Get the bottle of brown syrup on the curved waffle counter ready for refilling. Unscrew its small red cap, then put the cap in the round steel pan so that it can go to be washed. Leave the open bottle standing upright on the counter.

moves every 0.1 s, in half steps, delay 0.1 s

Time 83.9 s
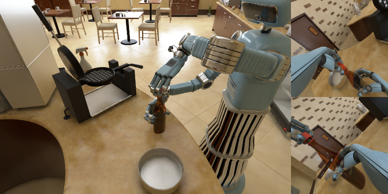C537 R517650405550500414414500450069t516546628i525631627m506631628r489632623l472630607e597649488 L516610406500600500573500569022t517426627i525388627m507387627r489393622l473390606e555549360

L500494500
L500480500e510474502
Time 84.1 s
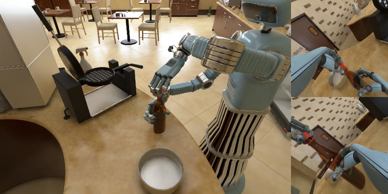C537 R517650405550500414414500450069t516546628i525631627m506631628r489632623l472630607e597649488 L516610406500600500573500569022t517426628i525388627m507387627r489393622l473390606e555549360

Rt499509500i500490500m500495500r500498500l500499500 L500466491499502502500e524454496
Rt500501500i500499500m500499500r500499500l500499500 L500456471500504500500e536464470
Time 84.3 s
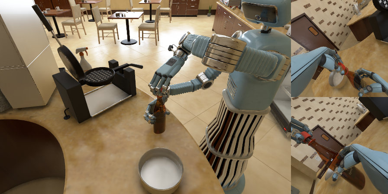C537 R517650405550500414414500450069t516546628i525631627m506631628r489632623l472630607e597649488 L516607405500600500573500569022t517426628i525388627m507387627r489393622l473390606e558544359

Rt500498500i500502500m500502500r500502500l500502500 L497466448500506500500e544484443
Rt500497500i500504500m500504500r500504500l500504500 L493490420500510500500e556504420
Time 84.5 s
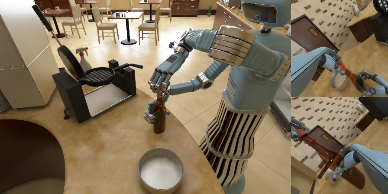C537 R517650406550500414414500450072t516544628i525632627m506632628r489633623l472631607e597649488 L516602401500600500574500567022t517426628i525388627m507387627r489393622l473390606e562542353

Rt500492499i500510500m500510500r500510500l500514500 L491508404500512500500e568518408
Rt500486500i500517499m500516499r500513499l500517500 L494518398500512500500e578524410
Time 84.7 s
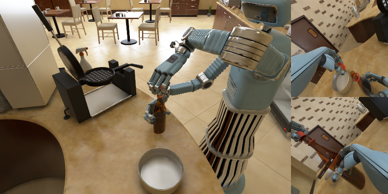C537 R517650405550500414414500450076t516542628i525634627m506635628r489636623l472634607e597649488 L515602391500600500577500564022t517426628i525388627m507387627r489393622l473390606e570544343

Rt500485497i500513500m500512499r500511499l500514499 L495528401500512500500
Rt500492498i500506500l501507499 L492536406499512502500
